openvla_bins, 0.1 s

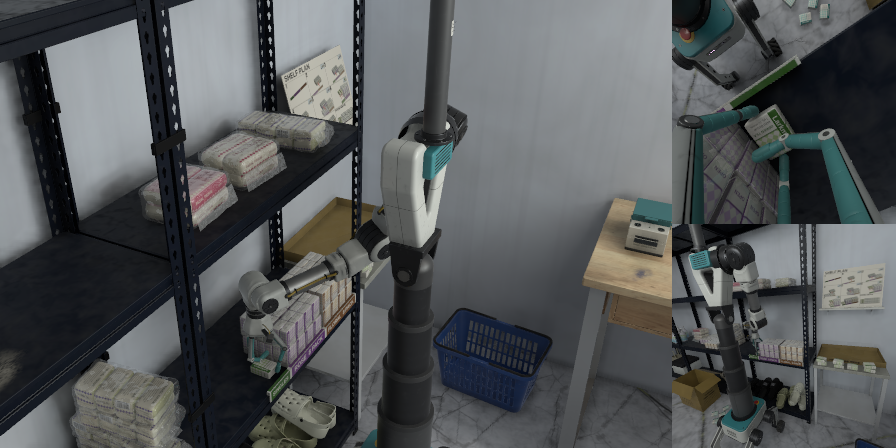R -223 429 2149, 0 87 49, -100 0 0, 77, tips 0 -47 200, -31 -18 157, -45 26 200. Base. Camera 2117, 0 -87 -49

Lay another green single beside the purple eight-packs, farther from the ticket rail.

128 126 126 122 133 116 112 128 128 128 128 128 128 128 128 128 128 128 128
